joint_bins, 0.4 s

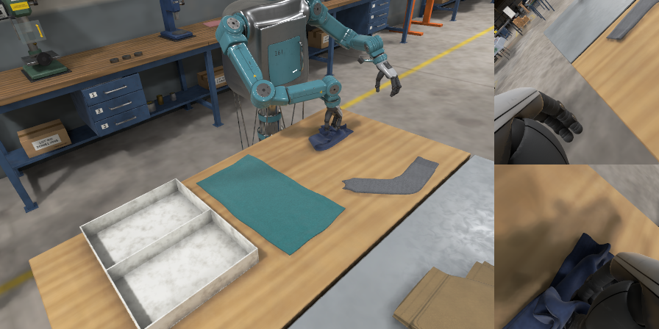R joints 50 10 -69 84 49 -82 -19, 398 -11 842, -5 -41 -91, 11 90 -42, 0, tips 15 45 122, 19 59 125, 4 58 124. L joints 11 54 -16 119 34 -70 35, 448 335 931, 0 0 -100, -100 0 0, 60, tips 15 -9 125, 21 -84 126, 4 -84 126. Torso joints 371. Base. Camera 1220 -1058 1594, -67 48 -57, 63 77 -8

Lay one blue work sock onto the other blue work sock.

132 118 125 112 131 128 117 0 128 128 128 128 128 128 128 128 128 128 128 128 128 128 128 128 161 128 128 128 128 128 128 128 128 128 128 128 128 128
